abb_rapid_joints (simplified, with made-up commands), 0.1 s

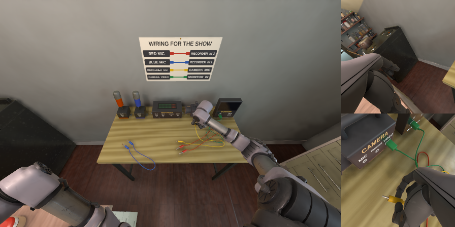R joints 3 48 99 43 -97 134, 437 -533 80, 40 39 -83, -47 -69 -55, 0, tips 14 35 107, 22 55 109, 5 45 63, -12 43 56, -28 40 51. L joints 40 -19 104 -30 -103 11, 586 204 310, 9 -4 -100, -93 -36 -7, 96, tips 15 12 123, 26 -105 124, 5 -106 125, -16 -106 122, -40 -102 103. Torso joints 649. Base. Head -46 49. Camera 215 -56 780, 46 -47 -75, -72 -70 0
T_ROB_R: MoveAbsJ [2.7,48.4,99.1,42.9,-97.2,134.3], v10, fine, tool0;
T_ROB_R: g_MoveTo 0.0;
T_ROB_R: Set_thumb [14.2,35.3,107.3];
T_ROB_R: Set_index [21.6,55.2,109.0];
T_ROB_R: Set_middle [5.0,44.6,62.7];
T_ROB_R: Set_ring [-11.8,42.8,55.7];
T_ROB_R: Set_little [-27.7,40.2,50.7];
T_ROB_L: MoveAbsJ [40.1,-18.6,104.3,-29.8,-102.6,11.2], v10, fine, tool0;
T_ROB_L: g_MoveTo 96.0;
T_ROB_L: Set_thumb [15.0,12.0,123.1];
T_ROB_L: Set_index [25.9,-105.4,124.4];
T_ROB_L: Set_middle [5.0,-106.2,125.3];
T_ROB_L: Set_ring [-16.1,-106.3,121.7];
T_ROB_L: Set_little [-39.7,-102.0,103.2];
Set_torso [648.9];
Set_base [0.0,0.0,0.0];
Set_head [-45.7,48.8];

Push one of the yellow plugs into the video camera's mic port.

T_ROB_R: MoveAbsJ [3.0,50.9,96.9,48.8,-96.7,142.4], v300, fine, tool0;
T_ROB_R: Set_thumb [17.3,44.9,103.1];
T_ROB_R: Set_index [20.6,46.3,104.1];
T_ROB_R: Set_middle [5.0,44.7,62.7];
T_ROB_R: Set_ring [-11.5,42.0,56.2];
T_ROB_R: Set_little [-27.3,39.4,51.3];
T_ROB_L: MoveAbsJ [40.0,-18.6,104.3,-29.9,-102.6,11.2], v10, fine, tool0;
Set_base [-0.3,-0.1,0.0];
